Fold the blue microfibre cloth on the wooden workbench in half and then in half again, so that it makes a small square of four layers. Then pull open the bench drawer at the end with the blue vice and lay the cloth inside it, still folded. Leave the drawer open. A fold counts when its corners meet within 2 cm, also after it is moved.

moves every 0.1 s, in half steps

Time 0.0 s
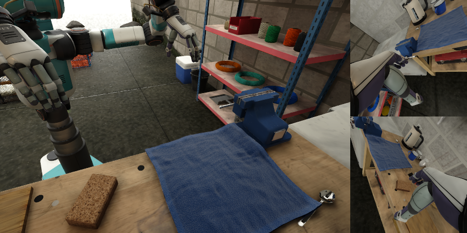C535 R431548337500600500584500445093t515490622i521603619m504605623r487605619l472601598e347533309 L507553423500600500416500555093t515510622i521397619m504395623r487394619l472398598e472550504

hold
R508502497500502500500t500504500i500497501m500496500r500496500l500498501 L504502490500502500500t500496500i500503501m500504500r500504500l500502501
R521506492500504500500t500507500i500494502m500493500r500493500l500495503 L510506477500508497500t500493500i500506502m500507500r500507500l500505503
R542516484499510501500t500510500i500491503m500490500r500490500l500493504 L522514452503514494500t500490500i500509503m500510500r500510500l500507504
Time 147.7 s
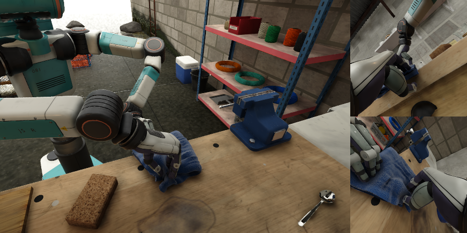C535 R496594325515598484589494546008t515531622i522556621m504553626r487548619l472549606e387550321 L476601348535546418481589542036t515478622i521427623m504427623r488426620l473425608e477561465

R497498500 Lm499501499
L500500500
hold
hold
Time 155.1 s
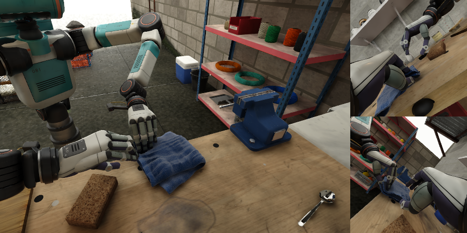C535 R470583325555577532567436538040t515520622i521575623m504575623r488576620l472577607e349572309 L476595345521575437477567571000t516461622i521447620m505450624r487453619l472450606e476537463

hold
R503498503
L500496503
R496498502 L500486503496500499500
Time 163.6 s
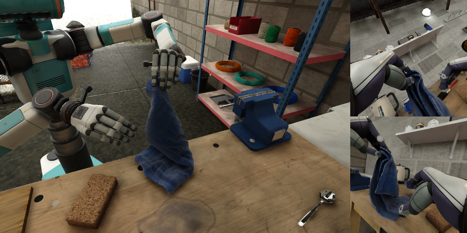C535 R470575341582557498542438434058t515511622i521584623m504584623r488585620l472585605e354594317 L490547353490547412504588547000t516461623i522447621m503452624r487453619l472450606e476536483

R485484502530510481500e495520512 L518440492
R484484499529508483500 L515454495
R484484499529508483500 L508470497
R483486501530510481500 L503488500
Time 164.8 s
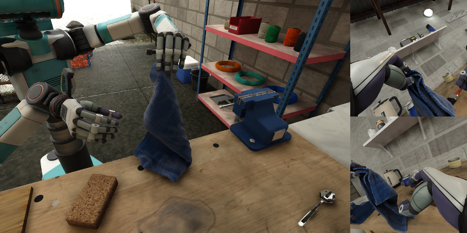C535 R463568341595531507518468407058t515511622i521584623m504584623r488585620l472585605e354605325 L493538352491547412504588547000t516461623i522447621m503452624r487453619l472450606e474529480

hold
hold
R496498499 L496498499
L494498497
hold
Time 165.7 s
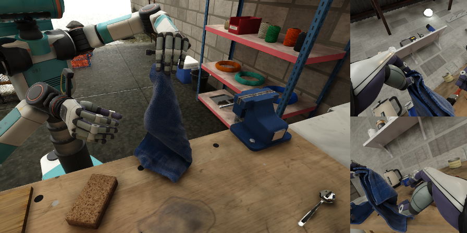C535 R463568341595531507518468407058t515511622i521584623m504584623r488585620l472585605e354605325 L492538352491547412504588547000t516461623i522447621m503452624r487453619l472450606e474529480

R499498501
L500500500
hold
L499498501
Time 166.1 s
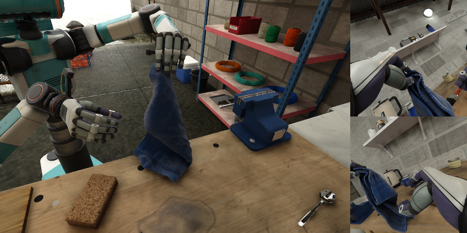C535 R463568341595531507518468407058t515511622i521584623m504584623r488585620l472585605e354605325 L492539352491547412504588547000t516461623i522447621m503452624r487453619l472450606e474529480

R499498499
hold
hold
R500498503
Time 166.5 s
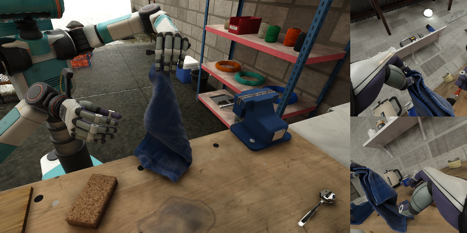C535 R463568341595531507517468407058t515511622i521584623m504584623r488585620l472585605e353605324 L492538352491547412504588547000t516461623i522447621m503452624r487453619l472450606e474529480

hold
hold
hold
L500498500501494499500
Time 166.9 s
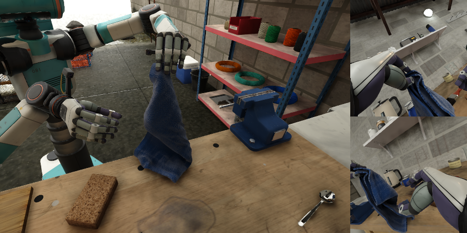C535 R463568341595531507518468407058t515511622i521584623m504584623r488585620l472585605e354605325 L492538352491547412504588547000t516461623i522447621m503452624r487453619l472450606e474529480

L497498500503488500500
L494496500503482500500
R500500500e500500500 L500498497503474500500e512564519
R501500501e501500499 L488502492506482500500e517598508
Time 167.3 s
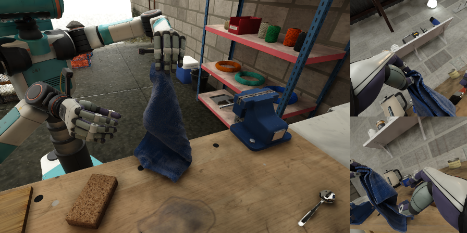C535 R463568341595531507517468407058t515511622i521584623m504584623r488585620l472585605e353605325 L492538351501548412499588548000t516461623i522447621m503452624r487453619l472450606e476537484

L480502493506490500500t502477489i498514494e514618491
L504496504501484499500e506620484
R500500500 L512494511500484500500
L507494507501486501500
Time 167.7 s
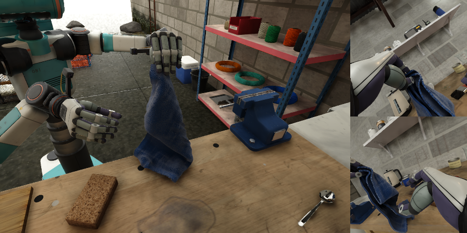C535 R463568341595531507518468407058t515511622i521584623m504584623r488585620l472585605e354605325 L492539352512552415492585551000t516461623i519446621m503452624r487453619l472450606e478560482

L500492500503484500500e496550475
R496498499 L498496496504476501500
L501496496507472504500
L501492496513472506500t502475489i501516494m502508496
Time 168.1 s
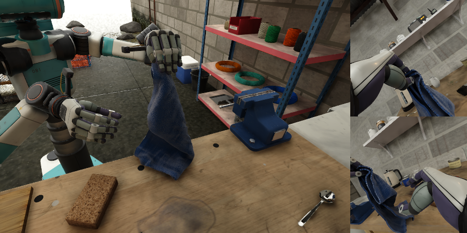C535 R463568341595531507518468407058t515511622i521584623m504584623r488585620l472585605e354605324 L493538351525556421482583552000t516461623i518447620m503451624r487453619l472450606e477570475

L500492497518472510500t503473487i501517493m502509495
L500494497519472512500t502471486
R500500500 L501494496518474510500t502467482i495518492m501511494
L503494494518474510500t503464479i496520490m501512493
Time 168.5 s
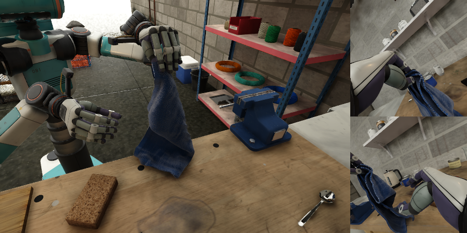C535 R463568341595531507517468407058t515511622i521584623m504584623r488585620l472585605e354605324 L494538351534566433466575557000t518461623i523448621m505451624r487453619l472450606e477566467

L501494496519474512500
R499498501 L501492496519474512500t504462476i496522489m503512493
L504494493519474512500t505460475i497524488
L504494493518474510500
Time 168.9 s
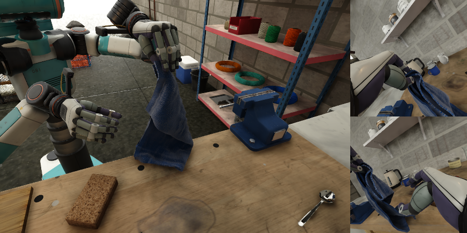C535 R463568341595531507517468407058t515511622i521584623m504584623r488585620l472585605e354605325 L495537351539579453445561557000t516461623i522448620m503452623r487453619l472450606e476558457

R499498499 L503494494516478509500i497523488m503513493
L501496496512484508500
L500498500507490504500
hold
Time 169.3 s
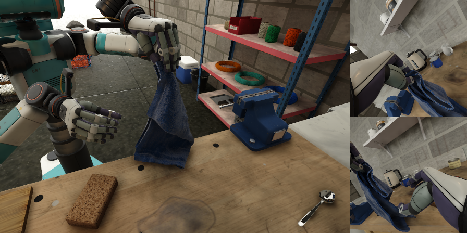C535 R463568341595531507517468407058t515511622i521584623m504584623r488585620l472585605e354605324 L496537350540585466435552555000t516461623i522447620m503451624r487453619l472450606e475552449

L500498503500498500500
L500498503500498500500
hold
hold
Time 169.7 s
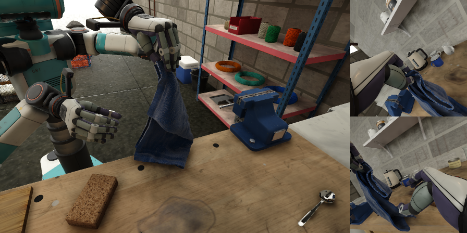C535 R463568341595531507518468407058t515511622i521584623m504584623r488585620l472585605e354605324 L496536350540585467434552554000t516461623i522447620m503451624r487453619l472450606e475552449

hold
hold
hold
L499498501
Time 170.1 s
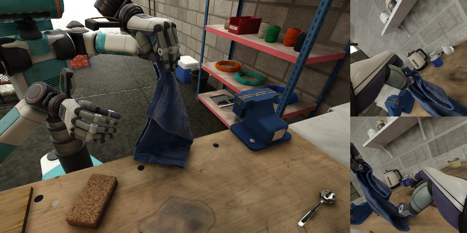C535 R462568341595531507517468407058t515511622i521584623m504584623r488585620l472585605e353605325 L495536350540585466434552554000t516461623i522447620m503451624r487453619l472450606e474552449

hold
hold
hold
hold
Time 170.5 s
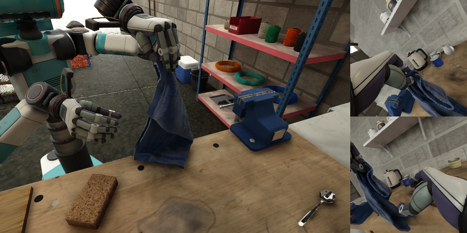C535 R463568341595531507518468407058t515511622i521584623m504584623r488585620l472585605e354605325 L496536350540585466434552554000t516461623i522447620m503451624r487453619l472450606e475552449

hold
hold
hold
hold
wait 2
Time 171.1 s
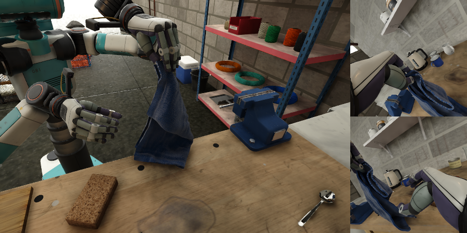C535 R463568341595531507518468407058t515511622i521584623m504584623r488585620l472585605e354605325 L496536350540585466434552554000t516461623i522447620m503451624r487453619l472450606e475552449

hold
L497498500
hold
R499500499 L500500500
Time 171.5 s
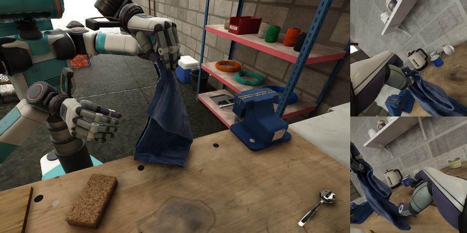C535 R463568342595531507518468407058t515511622i521584623m504584623r488585620l472585605e354605325 L496536350540585466434552554000t516461623i522447620m503451624r487453619l472450606e474552449

L500500497
R499498499 L499498499
hold
hold
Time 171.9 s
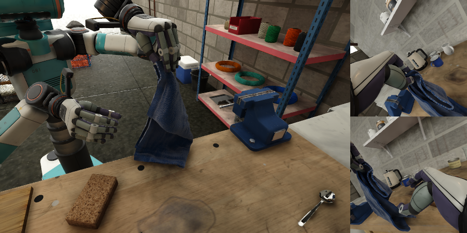C535 R463568341595531507517468407058t515511622i521584623m504584623r488585620l472585605e354605325 L496537350540585466434552554000t516461623i522447620m503451624r487453619l472450606e474552449

hold
R500498503 L500498503
hold
L501502496
L502506480
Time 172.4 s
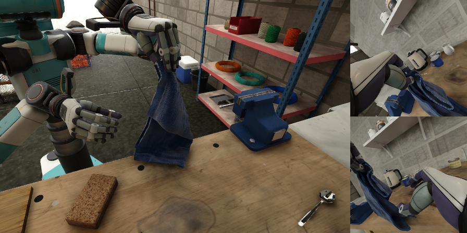C535 R463568341595531507517468407058t515511622i521584623m504584623r488585620l472585605e354605325 L496537350540585466434552554000t516461623i522447620m503451624r487453619l472450606e474552449

L503512467
L504514460e492496476
L505516459
L505516456
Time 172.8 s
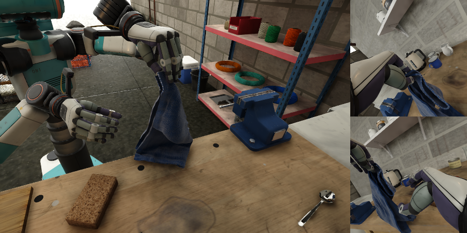C535 R463568341595531507518468407058t515511622i521584623m504584623r488585620l472585605e354605325 L497540341540585467434552554000t516461623i522447620m503451624r487453619l472450606e473552443

L505514459
R497498500 L501510466
R500500500 L502508477
R501500501 L504504493
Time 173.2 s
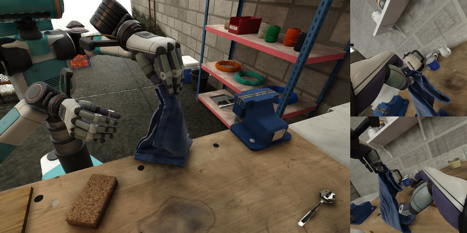C535 R462568341595531507517468407058t515511622i521584623m504584623r488585620l472585605e353605325 L498543333540585467434552554000t516461623i522447620m503451624r487453619l472450606e470552437

hold
hold
R500500500
hold
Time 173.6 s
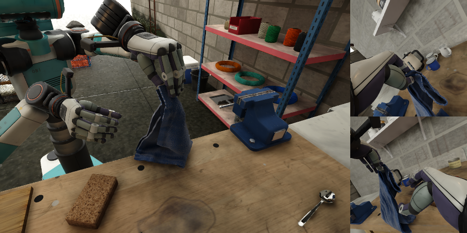C535 R463568341595531507518468407058t515511622i521584623m504584623r488585620l472585605e354605325 L498543333540585466434552554000t516461623i522447620m503451624r487453619l472450606e470553437

hold
R497498500
hold
hold
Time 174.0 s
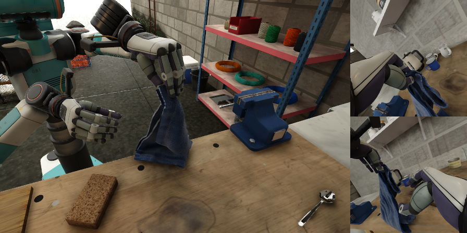C535 R463568341595531507518468407058t515511622i521584623m504584623r488585620l472585605e354605325 L498543333540585466434552554000t516461623i522447620m503451624r487453619l472450606e470553437

hold
hold
hold
hold
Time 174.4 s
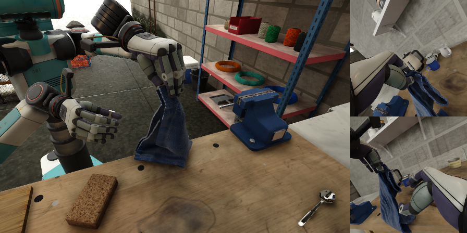C535 R463568341595531507518468407058t515511622i521584623m504584623r488585620l472585605e354605325 L498543333540585467434552554000t516461623i522447620m503451624r487453619l472450606e470553437

R499498501 L499498501
hold
L499500499
hold
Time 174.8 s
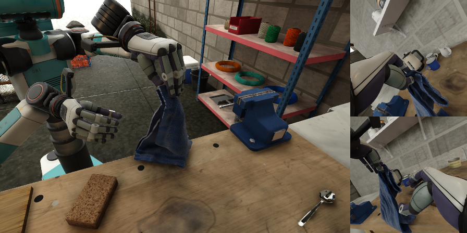C535 R463568341595531507518468407058t515511622i521584623m504584623r488585620l472585605e354605325 L498543333540585466434552554000t516461623i522447620m503451624r487453619l472450606e470553437

L499498499
L500498500
hold
hold
L500498503
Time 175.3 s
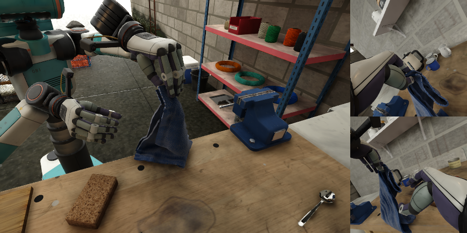C535 R463568341595531507517468407058t515511622i521584623m504584623r488585620l472585605e354605325 L498543333540585466434552554000t516461623i522447620m503451624r487453619l472450606e470553437

hold
hold
hold
hold
hold
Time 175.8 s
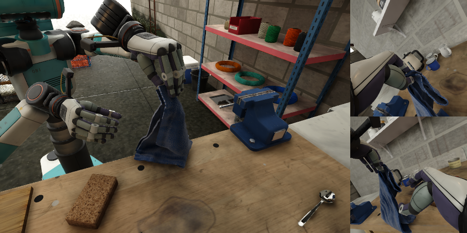C535 R463568341595531507518468407058t515511622i521584623m504584623r488585620l472585605e354605325 L498543333540585466434552554000t516461623i522447620m503451624r487453619l472450606e470553437

R507500495504502498500t500502500i500498500m500497500r500497500l500497501
R517502491508504494500t500504500i500497500m500495500r500495500l500495501
R529506483515508489500i500497500m500495500
R540508477522512487500t500504500i500497500m500496500r500496500e533518527 L500500500
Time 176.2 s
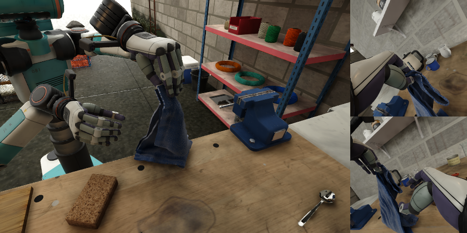C535 R466568338596527505513474404052t515514622i521581623m504580623r488581620l472581606e356608328 L498543333540585466434552554000t516461623i522447620m503451624r487453619l472450606e470553437

R547508475525512485500i500497500e538518529 L501500501
R545508476522512485500t500502500e540518530
R540508479518510489500t500505500i500498500m500498500
R532502483512506492500t500499500i501500500m500500499
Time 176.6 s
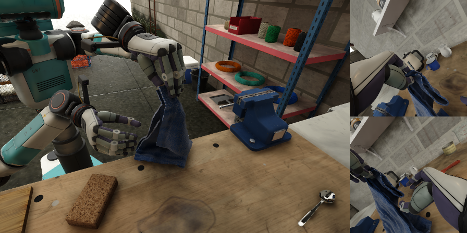C535 R477570333599516501503489401046t515517622i521578623m504578623r488579620l472580606e365611334 L498543333540585467434552554000t516461623i522447620m503451624r487453619l472450606e470553437

R528500487t500501500i500499500m500499500 L497496500
R522500490t500499500m500501500l501498500 L496498499
R512498495 L499498499
hold
